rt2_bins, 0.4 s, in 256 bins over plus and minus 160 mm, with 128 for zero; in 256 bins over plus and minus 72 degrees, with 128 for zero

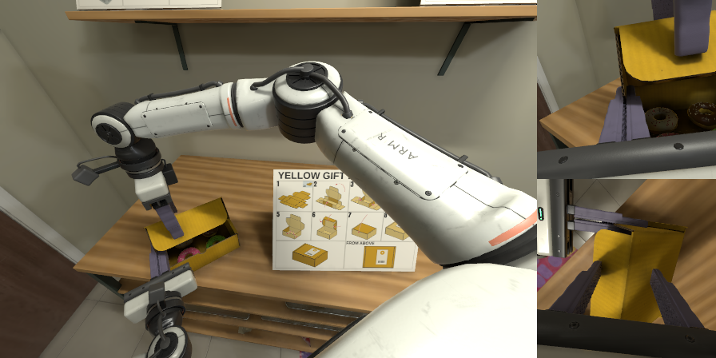R 522 30 996, 1 -1 -100, 100 5 1, 75. L 533 95 923, 100 5 -7, 5 -100 0, 2. Base. Head -29 39. Camera 146 -41 1374, 68 -37 -63, -48 -88 0

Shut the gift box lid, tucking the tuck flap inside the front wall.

0 125 128 133 128 149 128 107 128 128 128 128 128 128 231 128 128 128 128 128
